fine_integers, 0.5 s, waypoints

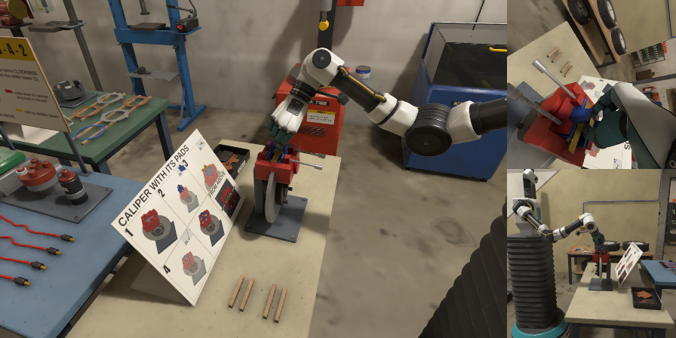R 613 -278 1036, 40 -2 -92, 5 100 0, 3, tips 15 34 124, 16 59 125, 7 45 62, -10 43 56, -22 42 51. Base. Camera 456 411 1490, 26 -75 -60, -95 -30 -4
61306,-27783,103552,617,27328,-134,255,1520,3432,12366,1569,5875,12550,668,4499,6233,-976,4276,5577,-2195,4199,5059,0,0,0

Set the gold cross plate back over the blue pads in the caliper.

61432,-27253,102722,564,27196,-88,19,1603,4234,12116,1693,5124,12280,664,4498,6219,-986,4298,5571,-2126,4116,5126,-3,14,-4
